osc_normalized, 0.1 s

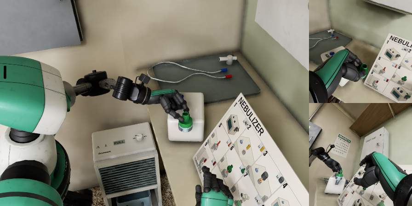R 516 -163 193, 8 96 -26, 31 22 92, 29, tips 15 17 124, 15 77 125, 6 44 74, -10 40 66, -21 39 60. L 531 117 165, 52 -57 -64, -75 -66 -2, 5, tips 16 -31 124, 17 -60 125, 7 -44 68, -9 -40 60, -21 -40 54. Base. Camera 363 -643 867, 8 77 -64, 99 -15 -7

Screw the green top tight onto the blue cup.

[0.000, 0.000, 0.000, 0.000, 0.000, 0.000, 0.40, 0.000, 0.000, 0.000, 0.000, 0.000, 0.000, 0.000, 0.000, 0.000, 0.000, 0.000, 0.000, 0.000, 0.000, 0.000, 0.001, 0.007, -0.020, -0.004, 0.000, -0.114, 1.00, 0.000, 0.000, 0.000, 0.000, 0.000, 0.000, 0.000, 0.000, -0.011, -0.006, -0.006, -0.016, -0.006, -0.001, -0.009, 0.000, 0.000, 0.000]
